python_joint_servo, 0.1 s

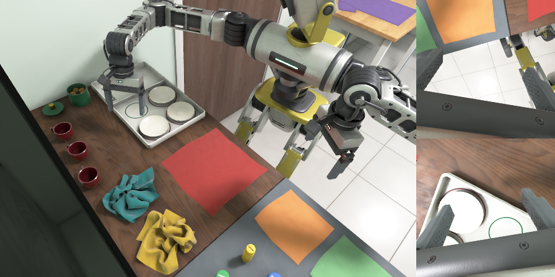R joints 88 72 -80 103 91 -85 0, 456 -349 125, 19 11 -98, 51 -86 1, 93. L joints 103 60 -71 128 115 -109 35, 303 218 222, 0 0 -100, -63 -78 0, 110. Torso joints 314. Base. Camera 813 236 750, -53 -38 -76, -63 78 5
right.servo_j([1.538, 1.257, -1.398, 1.789, 1.587, -1.488, -0.003])
right.gripper.move(0.093)
left.servo_j([1.792, 1.050, -1.240, 2.242, 2.000, -1.901, 0.603])
left.gripper.move(0.110)
torso.move(0.314)
base.move(0.000, 0.000, 0.000)

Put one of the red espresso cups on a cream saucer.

right.servo_j([1.528, 1.140, -1.383, 1.646, 1.561, -1.459, -0.014])
right.gripper.move(0.089)
